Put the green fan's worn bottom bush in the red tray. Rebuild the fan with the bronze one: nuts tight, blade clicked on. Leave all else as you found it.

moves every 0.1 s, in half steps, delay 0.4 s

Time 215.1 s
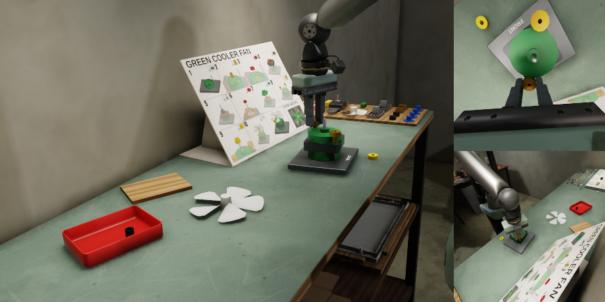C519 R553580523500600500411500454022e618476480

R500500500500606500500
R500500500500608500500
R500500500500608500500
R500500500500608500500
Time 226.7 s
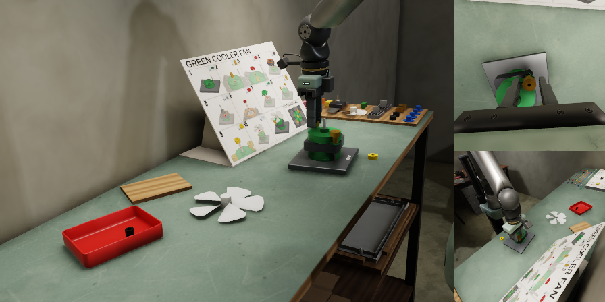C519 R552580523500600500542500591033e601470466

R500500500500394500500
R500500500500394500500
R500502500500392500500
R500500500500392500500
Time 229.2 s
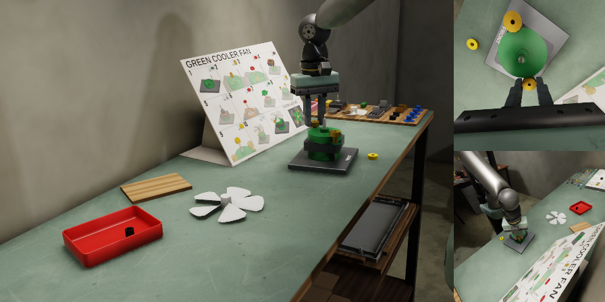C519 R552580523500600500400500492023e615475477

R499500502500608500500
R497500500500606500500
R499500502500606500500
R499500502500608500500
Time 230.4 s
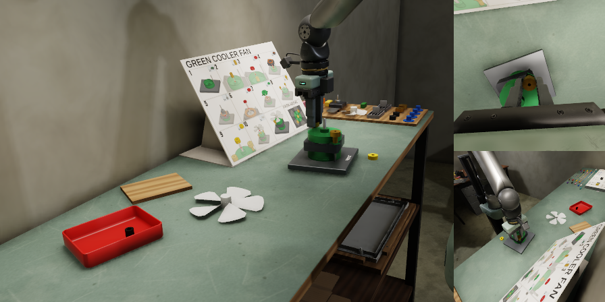C519 R552580523500600500573500569023e599470465

R499502502500608500500
R499502502500606500500
R499502502500606500500
R500502500500608500500
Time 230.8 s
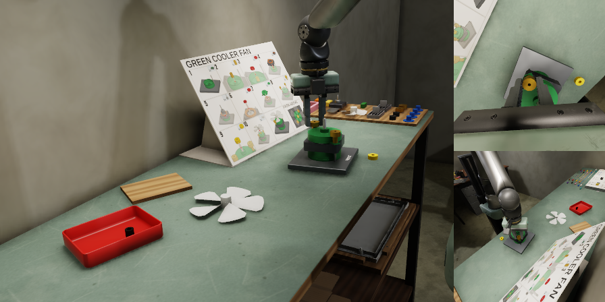C519 R552580523500600500600500493023e595470462

R500502500500608500500
R500502500500606500500
R500502500500606500500
R500502500500600500500
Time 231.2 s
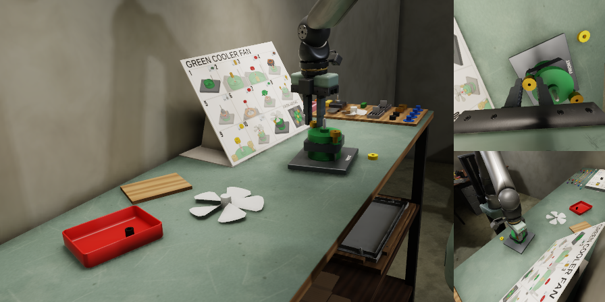C519 R552581523500600500563500422023e591470459

R500500500500562500500
R500500500500522500500
hold
hold
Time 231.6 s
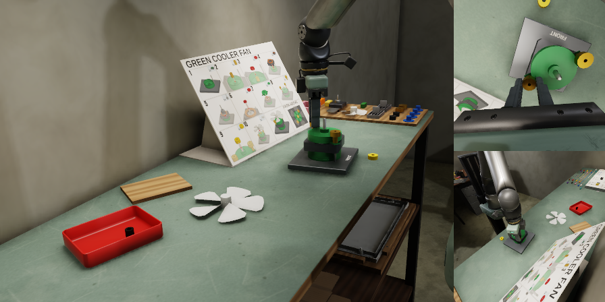C519 R552581523500600500486500401023e586471456

R500500500500454500510
R500500500500408500509e525494516
R500500500500392500500
R500500500500392500500
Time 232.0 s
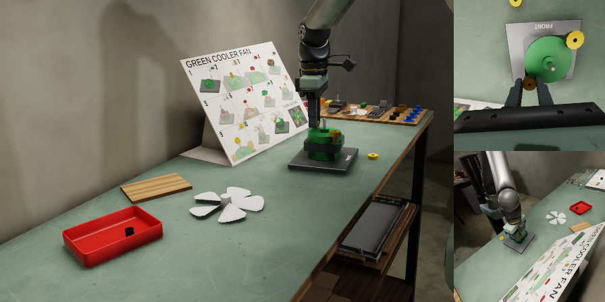C519 R552581523500600500459500409023e584472454

R500502500500394500500
R500500500500394500500
R500500500500394500500
R499500502500392500500
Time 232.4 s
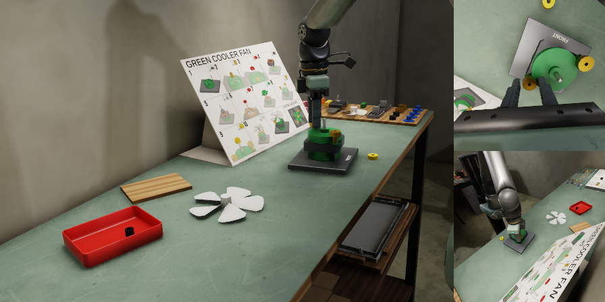C519 R552580523500600500513500401032e588471457

R499500502500392500500
R500500500500392500500
R501500498500394500500
R500500500500394500500
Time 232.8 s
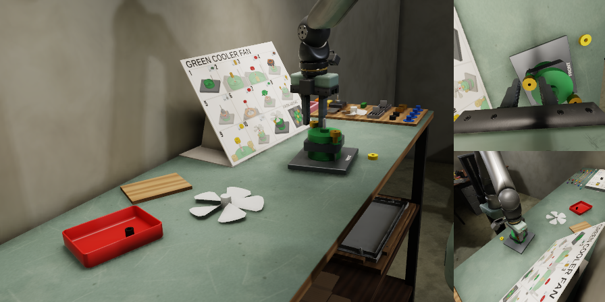C519 R552581523500600500581500442032e592470460

R500500500500392500500
R500500500498392499500
R500500500498392499500e526504519
R500500500500394500500
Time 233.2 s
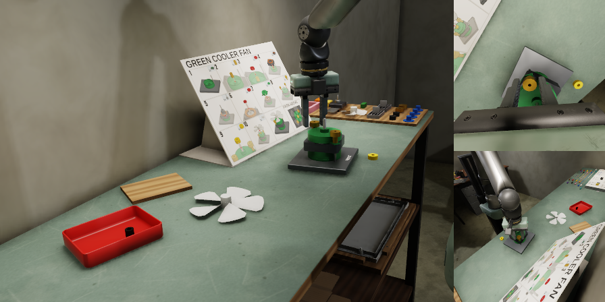C519 R552581523500600500598500520032e596470463

R502500501500394500500
R500500500500394500500
R500500500500394500500
R500500500500392500500
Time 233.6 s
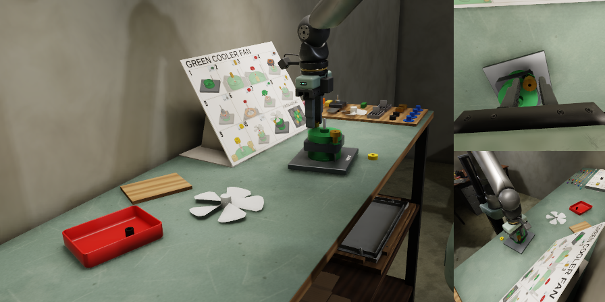C519 R552581523500600500551500586032e601471466

R500500500500392500500
R500500500500394500500
R500500500500394500500
R500502500500392500500
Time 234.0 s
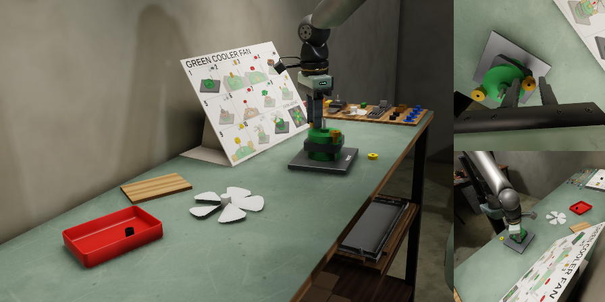C519 R552581523500600500472500596032e606471470

R500500500500392500500e531512526
R500500500500394500500
R500500500500394500500
R498500499500400500500
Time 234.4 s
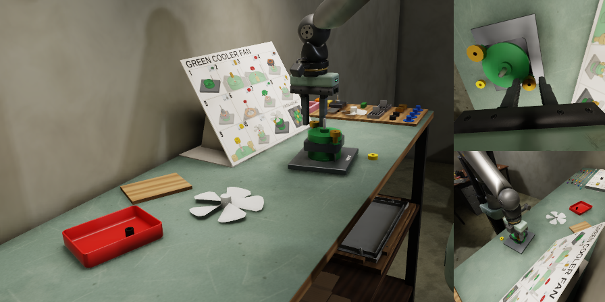C519 R552581523500600500411500545032e611473474

R500500500500438500500
hold
hold
hold
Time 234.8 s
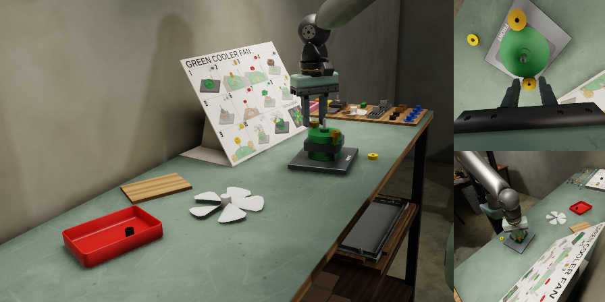C519 R552581523500600500406500465032e617476479

R500500500500500500467
hold
hold
hold
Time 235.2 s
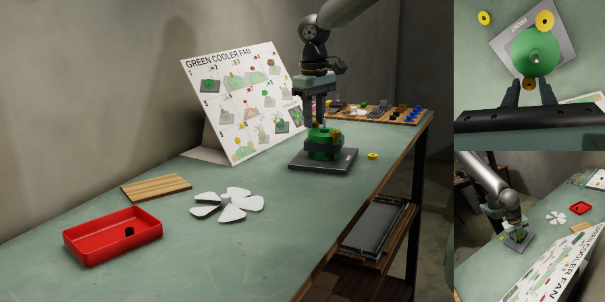C519 R552581523500600500419500441032e619477481

R500500500499508502500
R500500500499546502500
R500500500500586500500
R500500500500604500500
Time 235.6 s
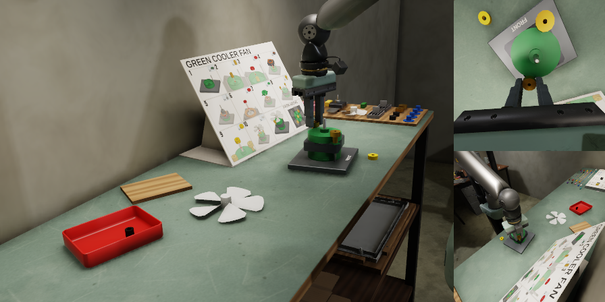C519 R552581523500600500419500441023e619477481

R500500500500608500500
R500500500500608500500
R500500500500608500500
R500500500500608500500
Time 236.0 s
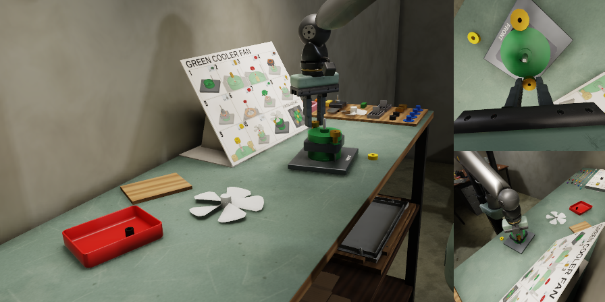C519 R552581523500600500402500481023e616475478

R500500500500608500500
R499500502500608500500
R499500502500608500500
R499500502500608500500
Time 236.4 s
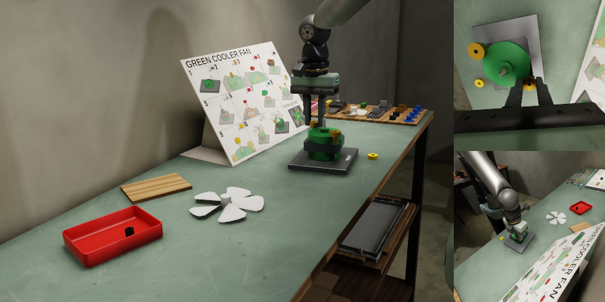C519 R552581523500600500420500560023e610473473

R499500502500608500500
R499500502500608500500
R499500502500608500500e484500491
R499500502500608500500
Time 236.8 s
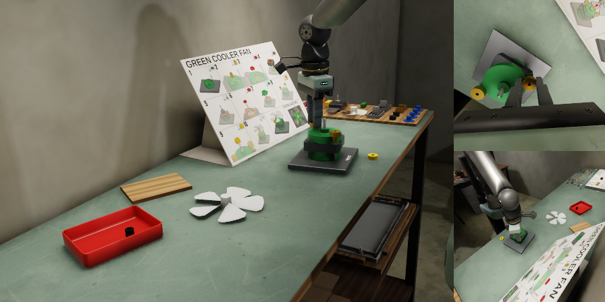C519 R553581523500600500489500599023e605471469

R499500502500608500500
R499500502500608500500
R499500502500610500500
R499500502500610500500
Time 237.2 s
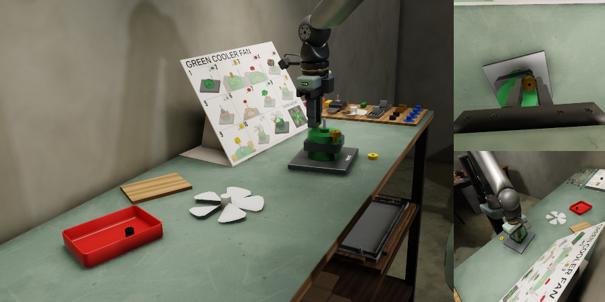C519 R553581523500600500566500575023e601470466

R499500502500608500500
R499500502500608500500
R499500502500608500500
R499500502500610500500
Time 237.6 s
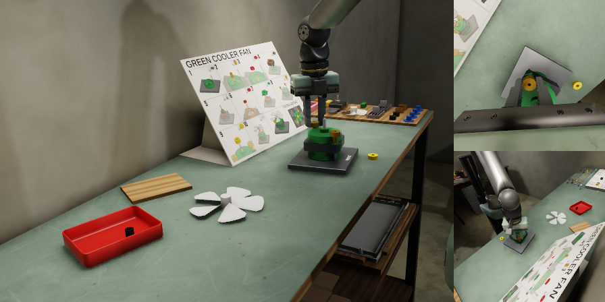C519 R552581522500600500600500502023e596470463

R499500502500612500500
R500500500500612500500
R499500502500602500500
R499502502500562500500
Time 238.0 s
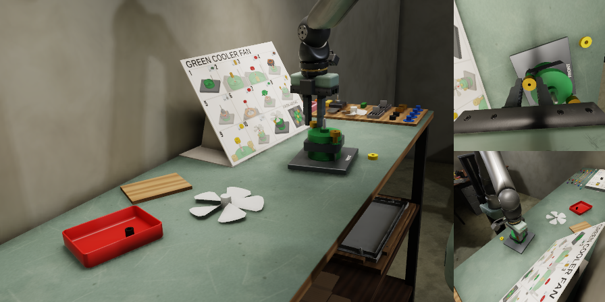C519 R552581523500600500571500429023e592470460

R500502500500522500500
hold
hold
R502502501500548500500
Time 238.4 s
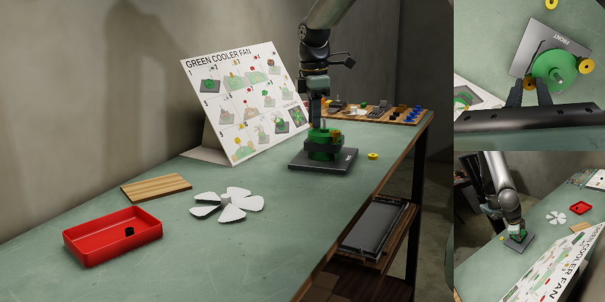C519 R552581523500600499502499400022e587471457

R502502501500584500500e488502493
R500502500501562498500
hold
R500500500500506500500
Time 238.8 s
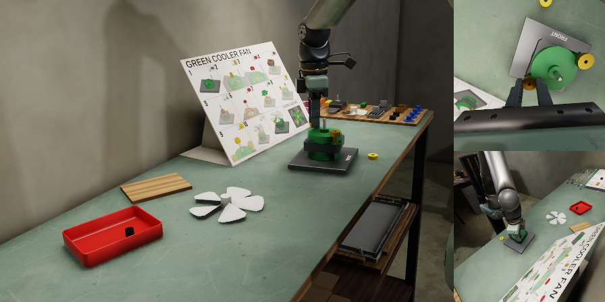C519 R552581523500600500495500400022e586471456

hold
R500500500500502500512
hold
hold
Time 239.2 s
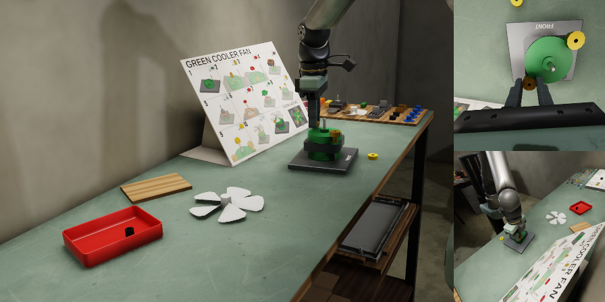C519 R552581523500600500460500408023e585471455

R500500500
R500498500
R500484500500496500500
R500468500500488500500
R504462498500468500500
R510464497500446500500
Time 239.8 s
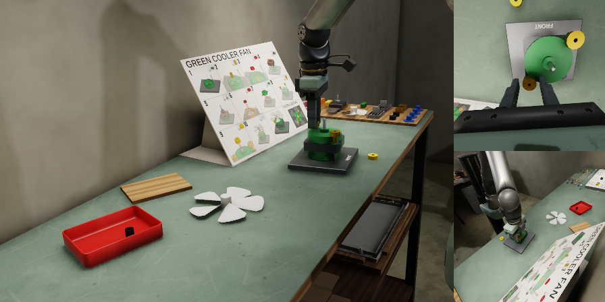C519 R552581523500600500460500409035e585471455

R515470496500438500500
R520480493500438500500
R524488491500436500500
R529494492500436500500
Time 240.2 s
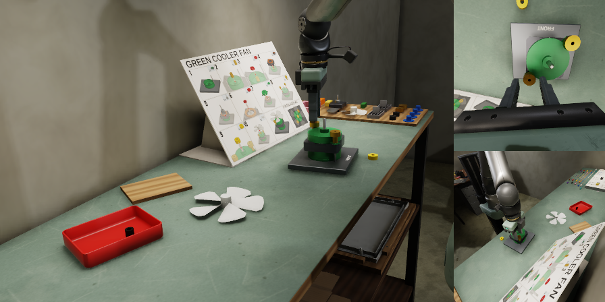C519 R553575522500600500471500404035e587469453

R533500490498438499500
R537506488498438499500
R538512486500438500500
R540516487500438500500
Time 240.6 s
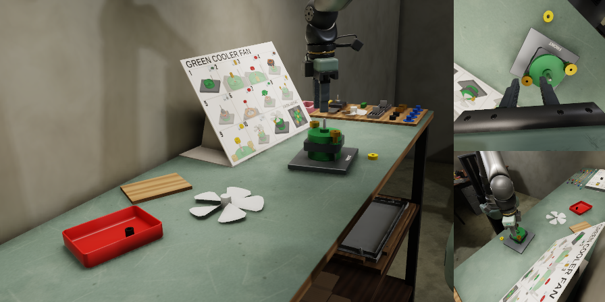C519 R557570521500600500519501402035e594466452

R541520486500436500500
R542524487500436500500
R542528487500438500500
R540530487500436500500
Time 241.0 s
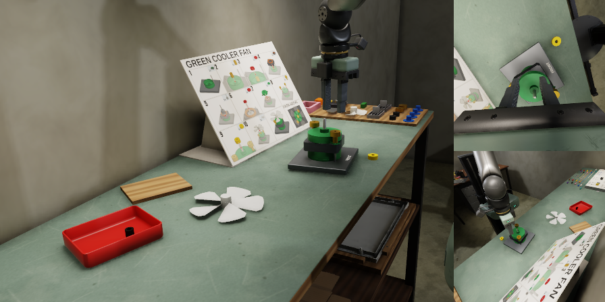C519 R565571519500600500562500422035e600464450

R537532488500436500500
R535534486500438500500
R533536490498438499500
R530534490498436499500
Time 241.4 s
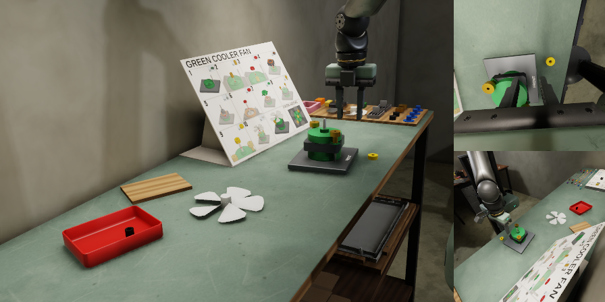C519 R574577516500600500592500460035e604463450

R526534492500436500500
R520534493500438500500
R514532495500438500500
R507526498500444500500
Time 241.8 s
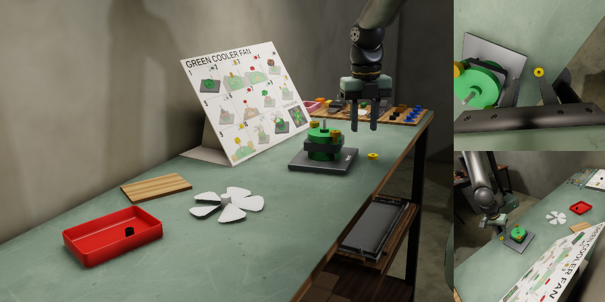C519 R582584513500600500600500507035e607463452

R504516498500466500500
hold
hold
hold
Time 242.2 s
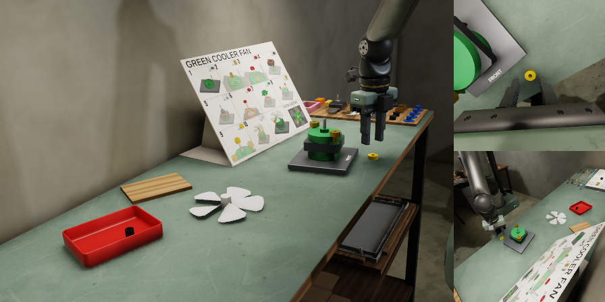C519 R586592511500600500585500553035e608464457

R500516500
R500532500
R499536502
R500528500
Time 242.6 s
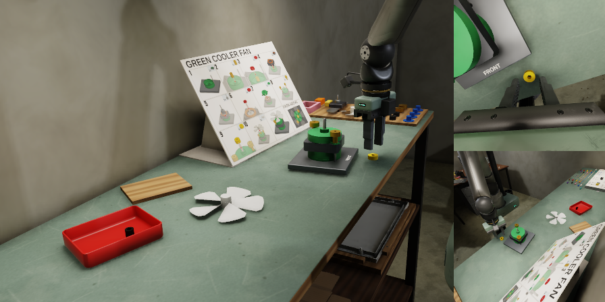C519 R587594511500600500576500565035e609465458

R500518500
hold
hold
hold
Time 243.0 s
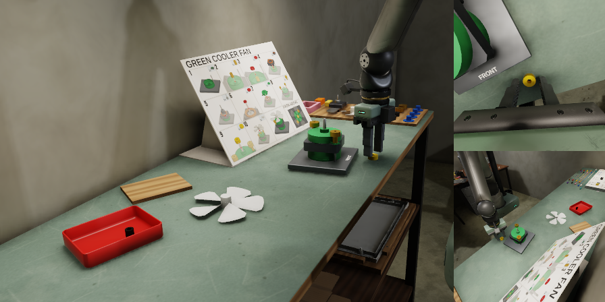C519 R587599511500600499576500565035e607467462

R500500500500500500464
hold
hold
hold
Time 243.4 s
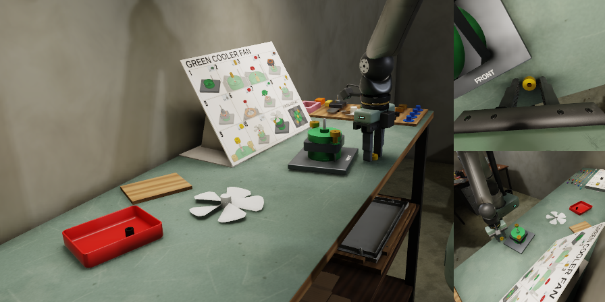C519 R587601511500600500576500565035e606468464

R500492500
R500478500
R497456500502496501500
R492432501500490500500
R477416500500486500500
